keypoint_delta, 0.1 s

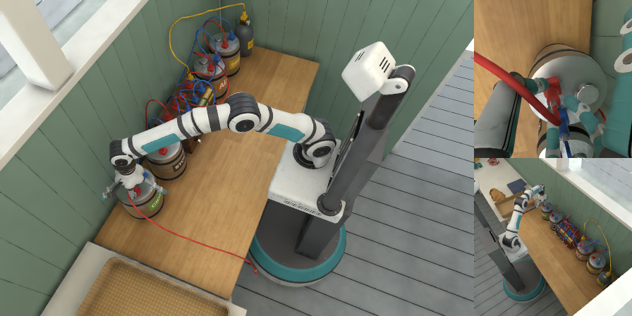R -396 1164 565, -10 100 -1, -16 0 99, 31, tips 0 -23 146, 110 -36 131, 14 19 147, -14 19 147, -113 -37 129. Base. Camera 1395, 0 86 51, 100 0 0

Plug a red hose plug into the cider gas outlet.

R500500500499499509502500490t500505500i502499498m496495499r503495499l500500501 B500500500
